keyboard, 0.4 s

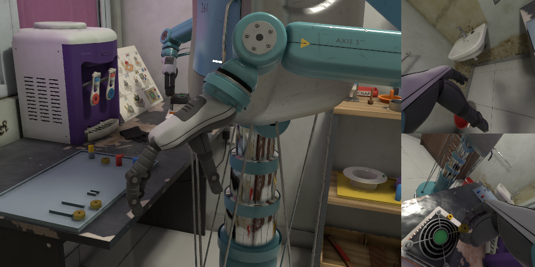R -108 320 1505, 0 100 0, -9 0 -100, 16, tips 13 31 124, 24 63 125, 6 61 124. L -27 241 483, 0 100 0, 90 0 43, 96, tips 15 12 123, 21 -106 124, 4 -106 125. Base. Camera 1163, 1 31 95, 100 -2 0

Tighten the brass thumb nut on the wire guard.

R> d1 w1 e45 x15
